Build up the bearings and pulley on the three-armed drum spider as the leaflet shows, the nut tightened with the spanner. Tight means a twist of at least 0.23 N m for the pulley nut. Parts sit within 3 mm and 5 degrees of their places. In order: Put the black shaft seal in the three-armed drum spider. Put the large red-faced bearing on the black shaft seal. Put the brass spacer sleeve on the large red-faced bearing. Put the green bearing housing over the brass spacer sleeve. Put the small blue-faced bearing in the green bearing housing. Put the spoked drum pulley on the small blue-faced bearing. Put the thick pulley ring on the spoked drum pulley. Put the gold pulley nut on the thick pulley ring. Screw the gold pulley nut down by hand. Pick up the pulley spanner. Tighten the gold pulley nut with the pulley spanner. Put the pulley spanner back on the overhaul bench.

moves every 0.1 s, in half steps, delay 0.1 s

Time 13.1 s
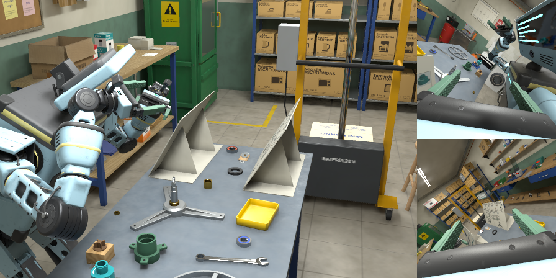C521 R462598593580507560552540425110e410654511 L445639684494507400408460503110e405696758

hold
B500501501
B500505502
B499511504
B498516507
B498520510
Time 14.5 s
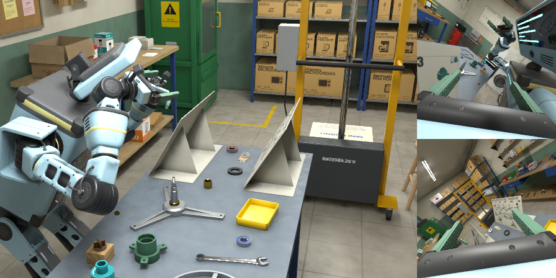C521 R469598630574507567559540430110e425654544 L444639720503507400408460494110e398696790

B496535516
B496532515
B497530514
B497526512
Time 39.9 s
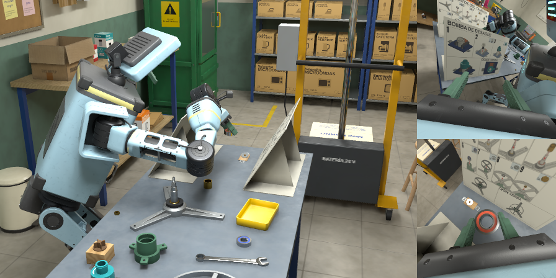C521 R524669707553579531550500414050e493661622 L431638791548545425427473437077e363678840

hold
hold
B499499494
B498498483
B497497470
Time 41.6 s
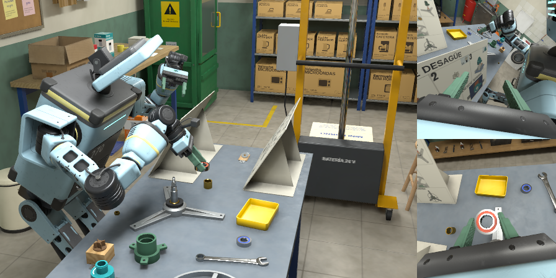C521 R494669620561579497495500400050e425661566 L464638741498546411405473488077e431678821

B495496459
B496497470
B498498482
hold
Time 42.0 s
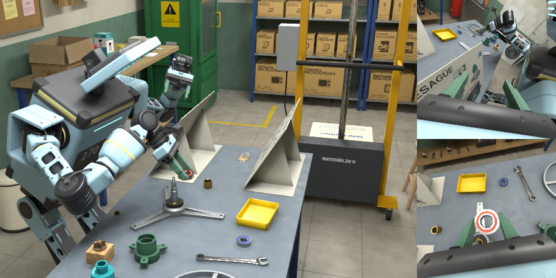C521 R483669605560579490483500401050e406661560 L466638729488546412404473499077e445678811

hold
hold
hold
hold
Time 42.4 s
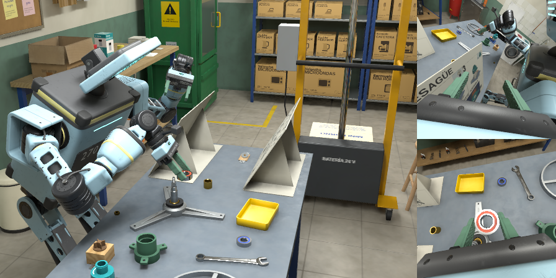C521 R483669605560579490483500401050e404661559 L466638729488545412404473499077e446678810

R486498524500492500500
R471496552500482500500
R460500568500476500500
R457508572500474500500
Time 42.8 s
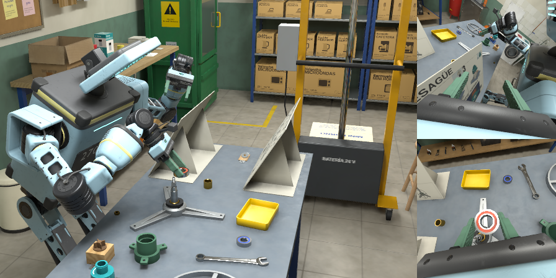C521 R479669612561579495491500400050e405661560 L466638729488545412404473499077e446678810

R465514559500478500500
R477516539500484500500
R488516520500490500500
R495516507500494500500
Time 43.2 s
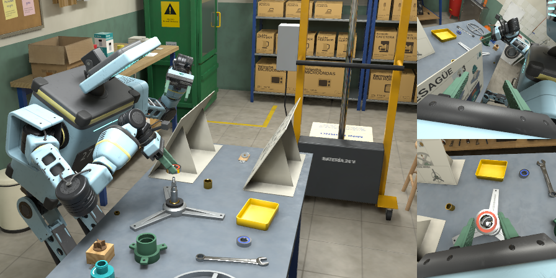C521 R472672623561579504506500400050e406663561 L466638729488545412404473499077e446678810

hold
R500502500
hold
hold
R502512498
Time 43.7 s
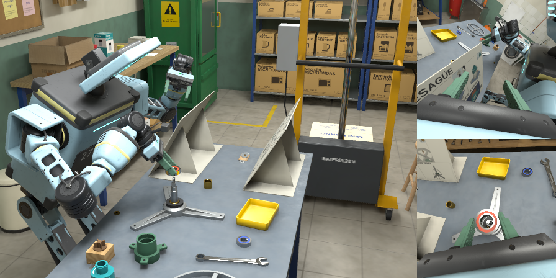C521 R472673624561579505508500400050e405665561 L466638729488545412404473499077e446678810

R502524498
R502526500
R500524500
R500536500
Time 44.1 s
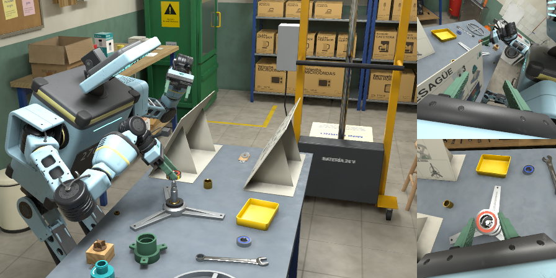C521 R472678624561579505508500400050e404667561 L466638729488545412404473499077e446678810

R500548500
R500546500
R500536500
R500528500
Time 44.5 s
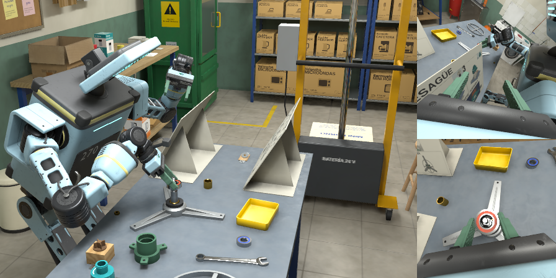C521 R472687624561579505508500400050e401672561 L466638729488545412404473499077e446678810

R500526500
R500526500
R502532500
R500528498
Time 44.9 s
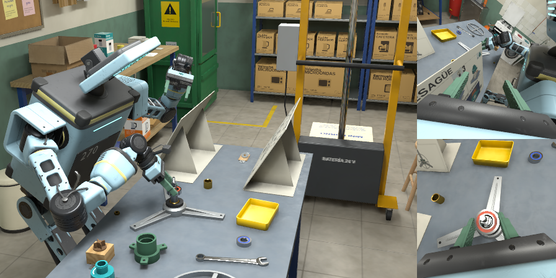C521 R472693624561579505508500400050e399676561 L466638729488545412404473499077e446678810

R500526500
R500528500
R500524500e492504499
R500514500
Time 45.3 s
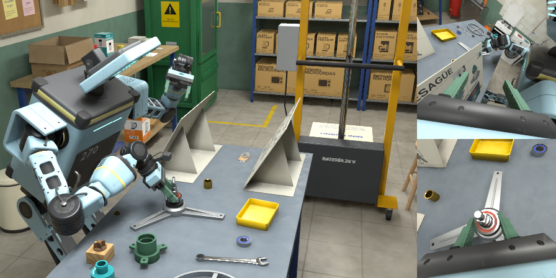C521 R472699624561579505508500400050e396679561 L466638729488545412404473499077e446678810

hold
hold
R500502500500500502515
R500500500
